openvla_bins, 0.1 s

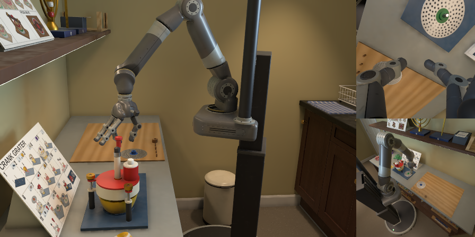R -234 88 1486, -3 96 27, -80 14 -58, 36, tips 0 -30 176, 30 125 157, 0 28 178, -30 122 159. Base. Camera 672, 3 -96 -28

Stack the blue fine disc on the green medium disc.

130 128 150 130 127 127 59 128 128 128 128 128 128 128 128 128 128 128 128 128 128 128
